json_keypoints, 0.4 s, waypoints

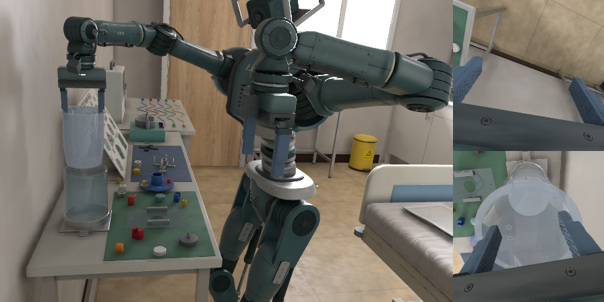R 567 23 302, 0 -1 -100, 100 0 0, 73. L 279 472 328, 1 1 -100, -1 100 1, 110. Base. Camera 591 1067 544, -36 -88 -30, -93 35 8
{"right": {"points": [567.2, 24.0, 421.6, 520.7, 23.5, 301.7, 613.2, 23.1, 301.6]}, "left": {"points": [278.2, 471.4, 447.6, 278.3, 537.2, 328.0, 279.3, 407.2, 327.2]}, "base": [0.0, 0.0, 0.000]}

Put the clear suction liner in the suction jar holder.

{"right": {"points": [565.0, 23.6, 416.1, 517.2, 23.1, 296.1, 613.0, 23.0, 296.2]}, "left": {"points": [278.0, 471.7, 447.6, 278.2, 537.4, 328.0, 279.2, 407.4, 327.2]}, "base": [0.1, 0.0, 0.000]}
